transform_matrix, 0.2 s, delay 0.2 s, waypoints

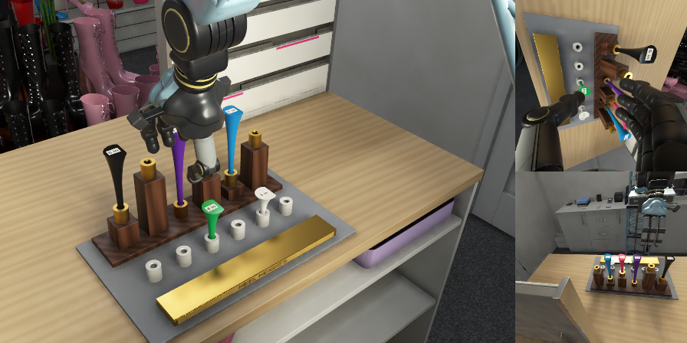R 742 60 246, 37 -1 -93, 92 13 37, 57, tips 0 -41 176, 30 39 178, 0 39 178, -30 39 178. Camera 34 353 736, 70 -44 -57, -51 -86 3
matrix: -0.118 0.920 0.374 0.742 0.991 0.132 -0.013 0.060 -0.061 0.369 -0.927 0.246; gripper: 0.057; thumb: 0.000 -0.041 0.176; index: 0.030 0.039 0.178; middle: 0.000 0.039 0.178; ring: -0.030 0.039 0.178

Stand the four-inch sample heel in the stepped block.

matrix: -0.135 0.927 0.351 0.722 0.990 0.142 0.005 0.010 -0.045 0.348 -0.936 0.180; gripper: 0.058; index: 0.030 0.040 0.178; middle: 0.000 0.040 0.178; ring: -0.030 0.040 0.178
